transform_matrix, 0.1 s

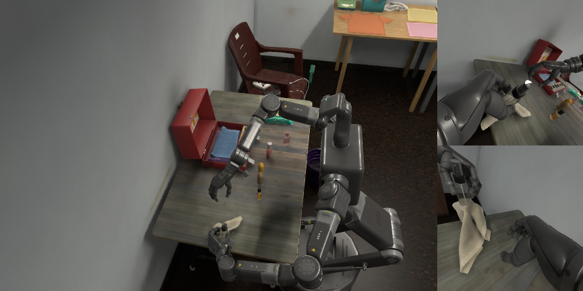R 530 163 866, -5 21 -98, 79 61 9, 42, tips 15 18 124, 21 76 125, 4 76 125, -13 76 122, -27 78 110. L 479 353 878, -17 -89 -43, -98 19 0, 27, tips 7 -26 123, 19 -66 125, 4 -70 126, -13 -69 122, -27 -64 109. Base. Camera 248 1167 2257, 19 -68 -71, -97 -23 -4
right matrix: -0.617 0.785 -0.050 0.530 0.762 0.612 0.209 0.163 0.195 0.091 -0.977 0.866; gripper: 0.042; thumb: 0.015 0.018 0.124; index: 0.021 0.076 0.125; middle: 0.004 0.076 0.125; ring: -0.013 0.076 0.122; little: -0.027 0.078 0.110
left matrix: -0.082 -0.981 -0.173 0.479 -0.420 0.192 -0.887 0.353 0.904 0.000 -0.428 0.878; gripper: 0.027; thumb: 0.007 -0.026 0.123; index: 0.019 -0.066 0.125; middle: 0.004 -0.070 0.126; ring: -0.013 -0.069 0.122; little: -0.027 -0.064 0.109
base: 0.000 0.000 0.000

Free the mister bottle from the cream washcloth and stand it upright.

right matrix: -0.617 0.785 -0.050 0.530 0.763 0.612 0.209 0.163 0.195 0.091 -0.977 0.866; gripper: 0.043; middle: 0.004 0.075 0.125
left matrix: -0.123 -0.989 -0.084 0.483 -0.383 0.126 -0.915 0.367 0.915 -0.081 -0.395 0.885; gripper: 0.012; thumb: 0.015 -0.067 0.105; index: 0.020 -0.043 0.116; middle: 0.004 -0.055 0.121; ring: -0.012 -0.064 0.121; little: -0.027 -0.065 0.109
